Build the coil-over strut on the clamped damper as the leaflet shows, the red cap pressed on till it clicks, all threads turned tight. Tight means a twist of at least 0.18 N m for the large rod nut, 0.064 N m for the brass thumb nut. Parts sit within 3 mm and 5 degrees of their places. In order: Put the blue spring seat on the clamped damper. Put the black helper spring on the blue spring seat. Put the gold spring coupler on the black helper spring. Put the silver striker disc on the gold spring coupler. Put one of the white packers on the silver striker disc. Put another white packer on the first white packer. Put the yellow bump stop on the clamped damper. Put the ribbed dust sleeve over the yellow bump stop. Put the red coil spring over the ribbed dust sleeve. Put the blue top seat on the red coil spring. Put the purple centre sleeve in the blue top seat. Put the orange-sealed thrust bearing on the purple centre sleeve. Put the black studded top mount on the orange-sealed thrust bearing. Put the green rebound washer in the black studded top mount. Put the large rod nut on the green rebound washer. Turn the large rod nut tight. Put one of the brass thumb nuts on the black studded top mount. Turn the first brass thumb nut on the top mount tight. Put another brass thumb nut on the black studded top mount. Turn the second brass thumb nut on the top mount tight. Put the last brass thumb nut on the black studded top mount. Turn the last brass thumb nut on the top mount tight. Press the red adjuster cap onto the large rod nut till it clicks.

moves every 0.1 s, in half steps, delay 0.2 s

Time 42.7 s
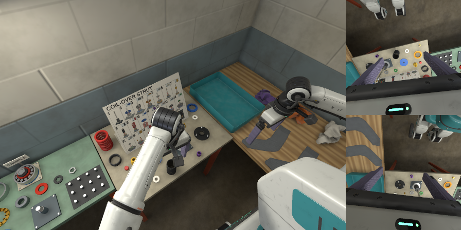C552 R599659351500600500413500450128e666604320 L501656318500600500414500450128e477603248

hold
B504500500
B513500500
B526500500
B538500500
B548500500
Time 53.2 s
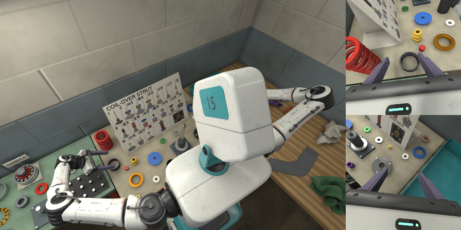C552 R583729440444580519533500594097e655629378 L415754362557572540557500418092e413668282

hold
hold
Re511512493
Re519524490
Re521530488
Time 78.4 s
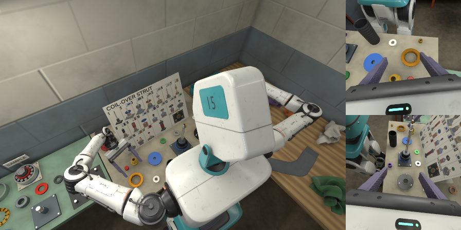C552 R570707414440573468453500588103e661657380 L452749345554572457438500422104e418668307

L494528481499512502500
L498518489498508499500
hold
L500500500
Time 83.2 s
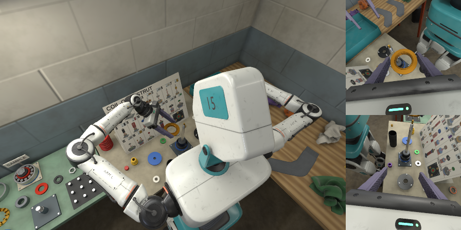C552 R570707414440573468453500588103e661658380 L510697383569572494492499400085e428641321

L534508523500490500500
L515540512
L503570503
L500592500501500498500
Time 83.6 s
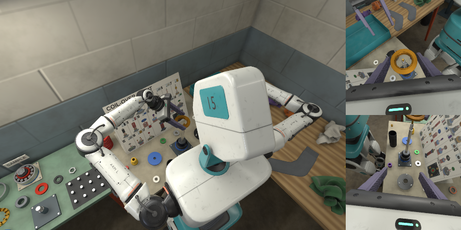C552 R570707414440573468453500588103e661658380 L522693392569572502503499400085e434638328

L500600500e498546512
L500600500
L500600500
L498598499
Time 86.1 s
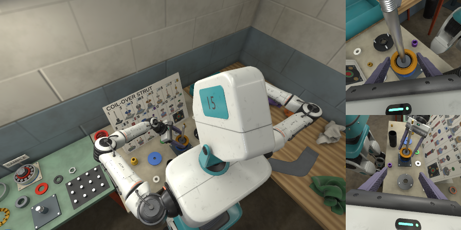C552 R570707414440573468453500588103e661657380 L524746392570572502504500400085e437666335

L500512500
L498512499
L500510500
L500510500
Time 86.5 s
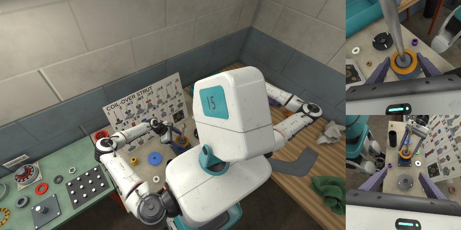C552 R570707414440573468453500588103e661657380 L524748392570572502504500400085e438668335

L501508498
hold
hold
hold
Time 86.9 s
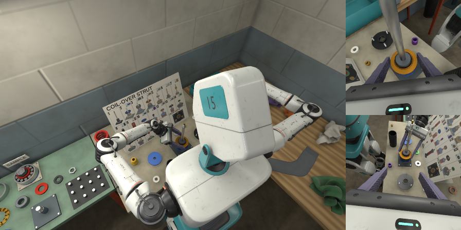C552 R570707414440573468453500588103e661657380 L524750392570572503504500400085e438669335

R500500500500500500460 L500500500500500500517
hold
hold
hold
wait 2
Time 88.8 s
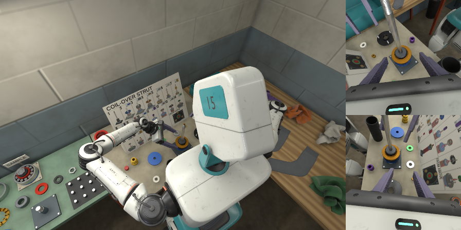C552 R539733421446579471454501589063e639678401 L510735388569572507510501401102e427659323

R474532495502514501500 L449444429500492500500e464460403
R463550491501518498500 L450448425498494499500
R451566489501518498500 L451450423498494499500
R443570488501516496500 L451450423498494499500
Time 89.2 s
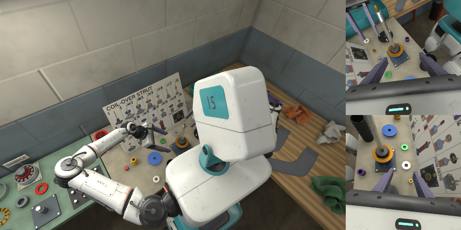C552 R532739421445580477462500592063e636681402 L499723375568572513518501402102e418650304

R453560490501512496500 L460460433497496501500
R468542495501508496500 L471470450497498501500
R484522498503504499500 L480480466498498499500
R494508500 L485486476
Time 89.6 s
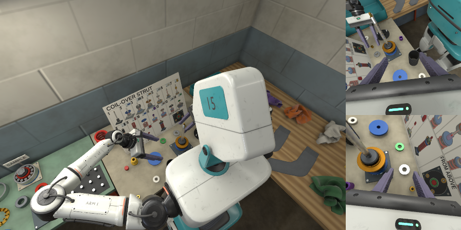C552 R521753419445582484472501596063e628689404 L489712359567572517523501403102e414648280

L485486478500498500500
L483482477
L489488483
L496496494
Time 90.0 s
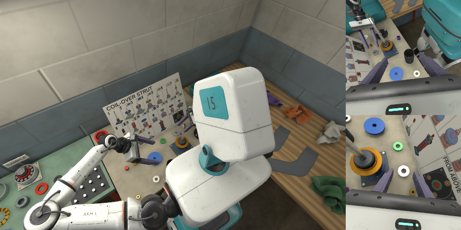C552 R519756419445582485474500597063e626690404 L485708353567572518525500403102e414649271

hold
hold
R490510499
R478522496
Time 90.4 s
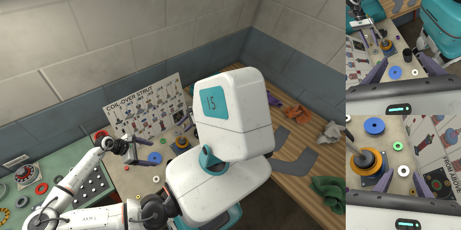C552 R519756419445582485474500597063e626690404 L483707350567572518525500403102e415650267

R472532494
R472536494
R482534498
R492526499
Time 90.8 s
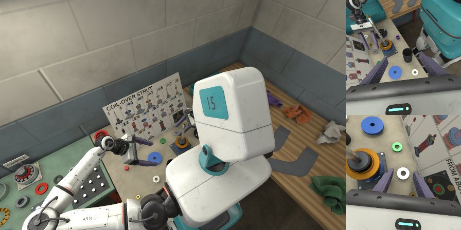C552 R515760418445582485474500597063e623693405 L483707350567572518525500403102e415650267

R498514499
hold
hold
hold
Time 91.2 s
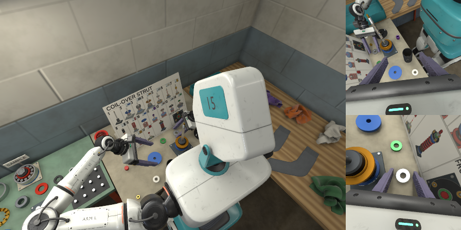C552 R512766418445582485474500597063e620696405 L483707350567572518525500403102e415650267

R500500500500500500472
hold
hold
hold
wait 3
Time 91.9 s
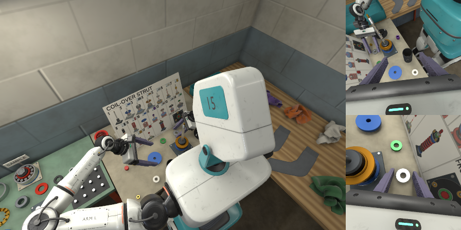C552 R512766418445582485474500597048e620696405 L484707350567572518525500403102e415650267

hold
R500490500
R500472500
R504446501500496500500
R511422500498492499500
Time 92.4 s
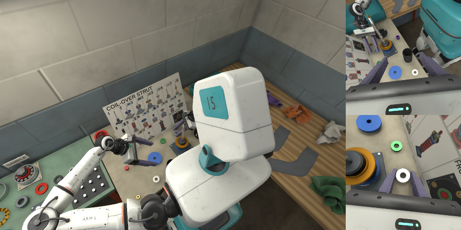C552 R512765418445582485474500597044e620696405 L484707350567572518525500403102e415650267

R518406498498488499500
R523398495500484500500
R524398492500484500500
R526400492498484499500
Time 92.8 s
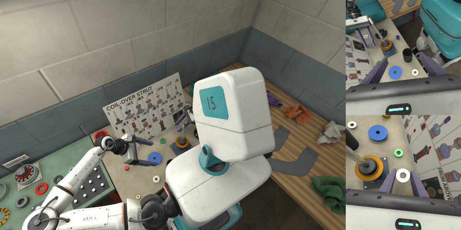C552 R515747417446582482468500595044e623689407 L483707350567572518525500403102e415650267

R531400492498484499500
R532400488498482499500e515458505
R536402483500482500500e516458503
R537402479500482500500e516460502
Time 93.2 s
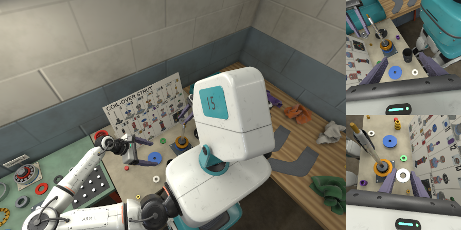C552 R522725416449582475457500590044e626681408 L483707350567572518525500403102e415650267

R535408472498482499500e510470501
R532412464498482499500e506472502 L500498500
R524430462498484499500
R514452467500488500500
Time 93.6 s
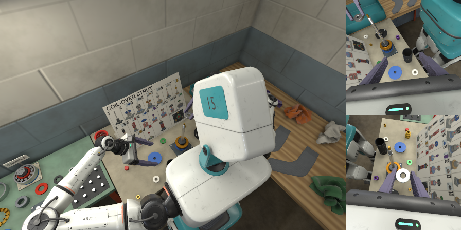C552 R529704410452582469445500583044e629672409 L484707350567572518525500403102e415650267

R502470471500492500500
R495478473498492499500
R487484470498492499500
R481486470499492502500
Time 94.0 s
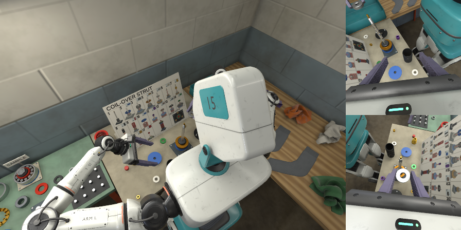C552 R532694403455582465438500579044e629668409 L484707350567572518525500403102e415650267

R483490475
R493494489
hold
hold
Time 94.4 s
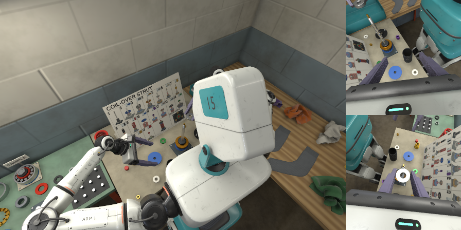C552 R529691398457582463435500576044e625668411 L483707350567572518525500403102e415650267

hold
R484500486
R468502472
R463506468
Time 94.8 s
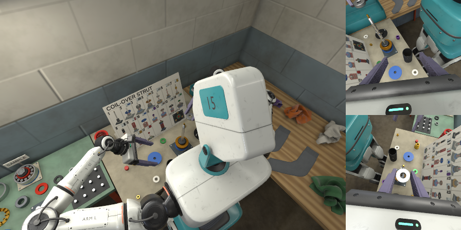C552 R528691397456582462435500576044e625668411 L484707350567572518525500403102e415650267

R468512472
R481524483500500500500
R494534494
R498538499
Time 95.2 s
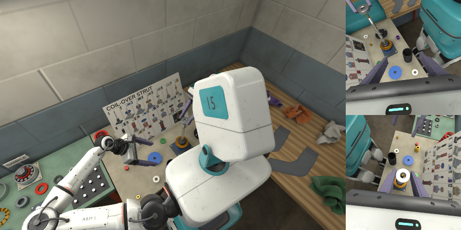C552 R521693391457582462435500576044e619669413 L483707350567572518525500403102e415650267

R500538500
R502538501
R502540501
R500548500
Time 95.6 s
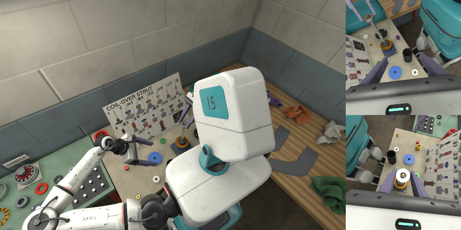C552 R521702390457582462435500576044e620672412 L484707350567572518525500403102e415650267

R500558500
R500572500
R500584500e512524489
R500590500
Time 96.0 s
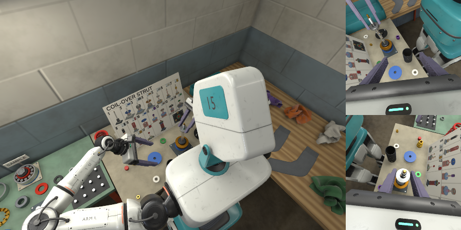C552 R521713390457582462435500576044e622676411 L483707350567572518525500403102e415650267

R501588503
R502584501
R500576500
R500556500
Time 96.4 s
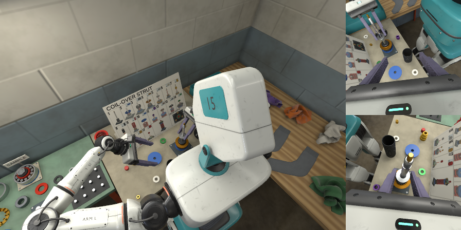C552 R521732390457582462435500576044e624683408 L483707350567572518525500403102e415650267

R500534500
R500516500
hold
hold
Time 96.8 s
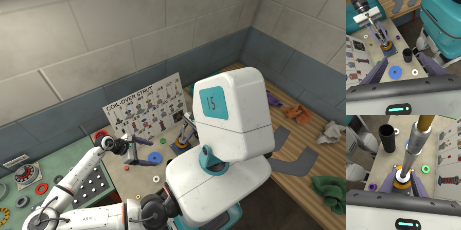C552 R521743390457582462435500576044e625687407 L483707350567572518525500403102e415650267

R502502501500500500518 L500500500500498500460
L500500500500498500460
L500500500500500500460
L500500500500500500466
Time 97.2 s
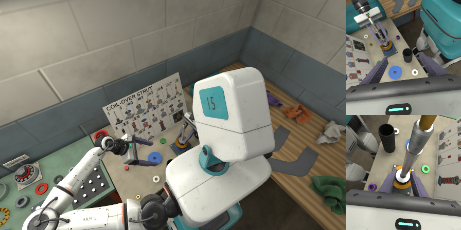C552 R521743390456582463435500576045e625687406 L484707350567572518526500403101e415650267

L500500500
hold
R500496500 L500504500
R508484507 L498520495497502501500e499496502
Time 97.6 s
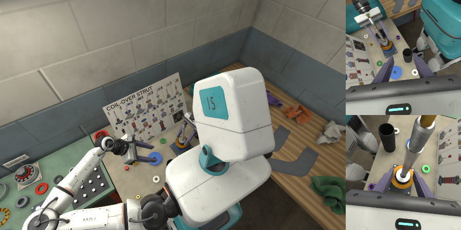C552 R521744390456582463435500576062e625687406 L484707350567572518526500403062e415650267

R516468514 L494540487497502503500e499504497
R522456521 L488564479498502506500e499516491
R526452524 L485584471498502506500e500520489
R522458521501502498500 L483594469499504508500e500528489
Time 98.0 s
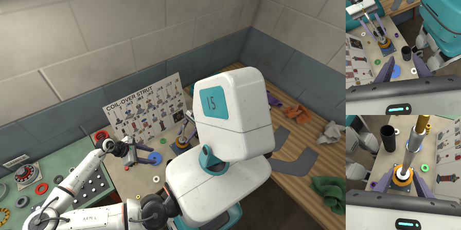C552 R523739393456582463435500576062e627686406 L483713349566573517525500403058e415651267

R521468518501504498500 L483596469499504508500e500534489
R518476521501508498500 L486596468497502508500
R520486526501516498500 L487594470499502510500
R528494542501528496500 L493584478499504510500
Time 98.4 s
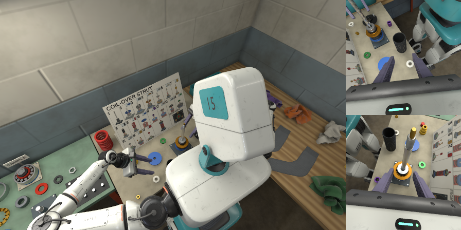C552 R528730397456582464437500577062e631681406 L479734342563577514523500403058e415657265

R539502563501542496500 L499570485497502508500
R546514575501550496500 L503546492498502506500
R546524580501554496500 L504528495
R543532583501556496500 L505524498501500504500
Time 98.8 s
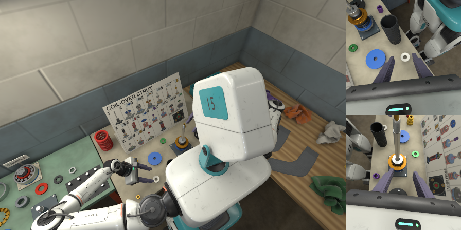C552 R535730408451584477458500591062e639677402 L478751337559580512521499402058e414661267

R543538583501556498500 L507526498501500504500
R541542582502556501500 L504516499
R538546579502554501500e514496486 L500506500499500502500e502518494
R535550576502554501500e507498492
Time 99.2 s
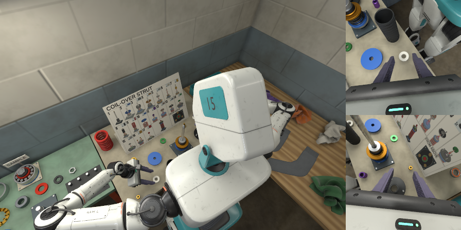C552 R545737426447585499499501600062e647673396 L480756337557582512520500402058e414662270

R530552572501552503500
R522544557501542503500
R512536538501532503500
R506524525503522503500
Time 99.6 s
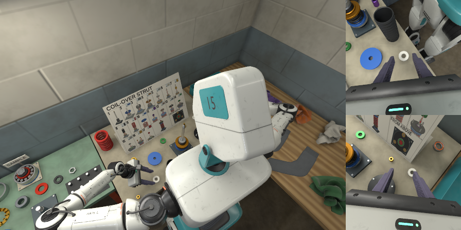C552 R552748442450584519537501593062e650673393 L479756337556582511520500402058e414664269

R502520518501516503500
R500522519501516503500
R500526519503516503500
R500516511504510501500
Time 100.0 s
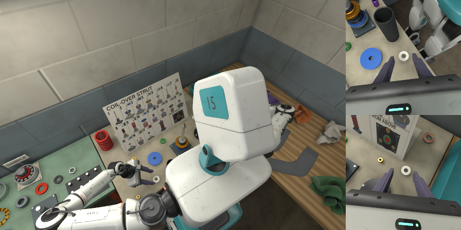C552 R553753448452583528552501586062e649676394 L479756337556582512520500402058e414664269

R499504502
hold
hold
L510510501
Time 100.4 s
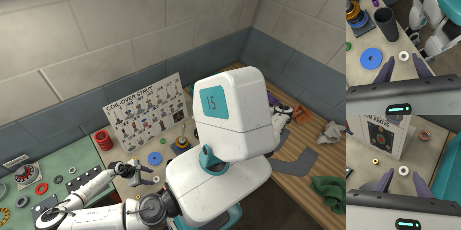C552 R553756450453582533557500582062e648678394 L479756337556582512520500402058e414664269

L521522505
L528534506
L528538506
L518534502
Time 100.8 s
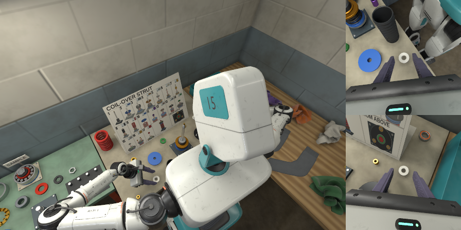C552 R553756450453582533557500582062e648678394 L482759337556582511520500402058e414665272

L508524501
L502514501
hold
hold
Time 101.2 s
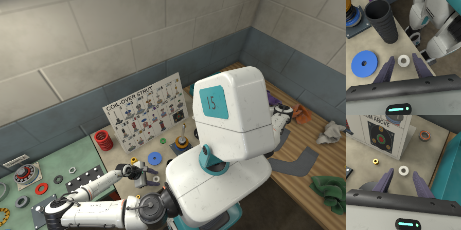C552 R553756450453582533557500582062e648678394 L486766338556582511520500402058e414669278

hold
L500498500500500500475
hold
hold
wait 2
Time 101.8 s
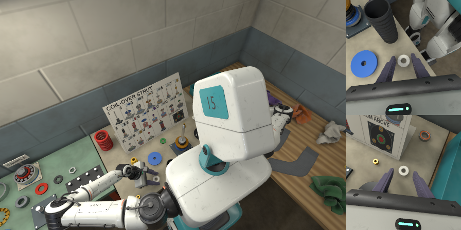C552 R553756450453582533557500582062e648678394 L486766338556582511520500402040e414669278

hold
L500490500
L499472502500500500490
L497460503
L497462503500498500500
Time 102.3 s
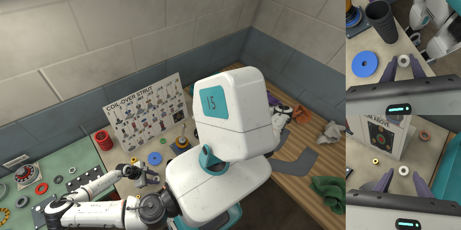C552 R553756450453582533557500582062e648678394 L486764338556582511520500402039e414669278

L498466506498496499500
L497466508
L498454516500496500500
L499432527500494500500
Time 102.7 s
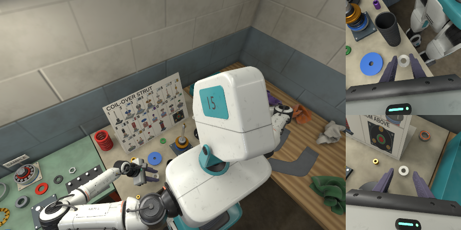C552 R553756450453582533557500582062e648678394 L485756339556582512522499402039e413666274

Re500502500 L502416537500494500500e498468506
L507410545500494500500e499464521
L514410551501494498500e500468530
L517414555501496498500e502466543
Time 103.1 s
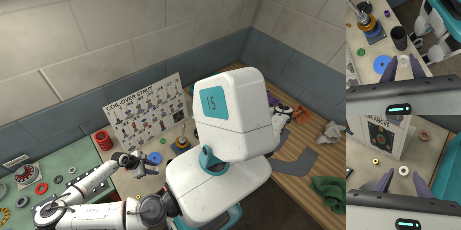C552 R553756450453582533557500582062e648678394 L485741346555582515526500403039e413661274

L520418558500496500500
L525418562
L529422563501498498500
L534426565501498498500
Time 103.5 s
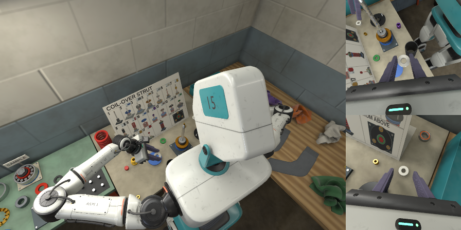C552 R553756450453582533557500582062e648678394 L489722358554582516529500404039e413653282

L539430565
L545432565500496500500e527456569
L548438563e532456566
L550446558503496499500e534464561
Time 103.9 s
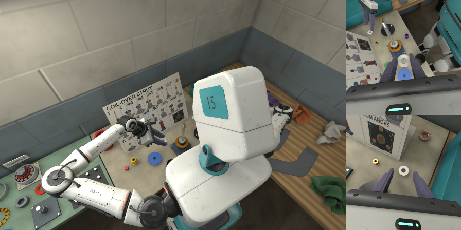C552 R553756450453582533557500582062e648678394 L497706372554582517530499405039e417645297

L541460546
L528476529
L522486521500498500500
L526486522500496500500
